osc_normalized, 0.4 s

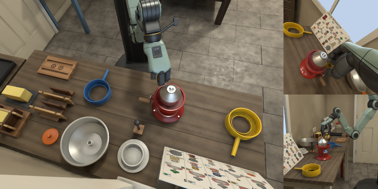R 629 168 249, -1 -1 -100, 98 22 -1, 23, tips 19 33 149, 31 76 150, 8 76 149, -13 52 68. Base. Camera 1028 131 847, -46 -6 -88, -2 100 -6

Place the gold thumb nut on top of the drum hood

[0.232, 0.253, 0.038, 0.008, 0.003, 0.022, 0.85, 0.000, 0.000, 0.000, 0.000, 0.000, 0.000, 0.000, 0.000, 0.000, 0.000, 0.000, 0.000, 0.000, 0.000, 0.000]
